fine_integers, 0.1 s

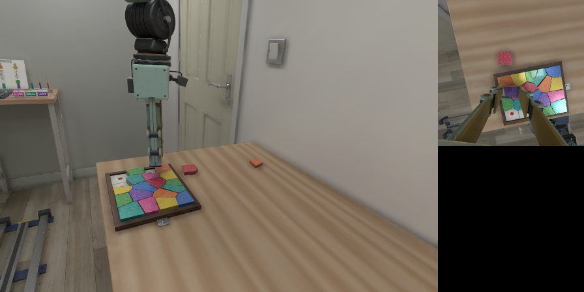R 624 342 77, 1 -1 -100, -32 -95 1, 45. Camera 470 -277 356, 47 81 -37, 88 -48 7
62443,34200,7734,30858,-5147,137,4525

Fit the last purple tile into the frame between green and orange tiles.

61458,35874,6534,31077,-4766,12,4300
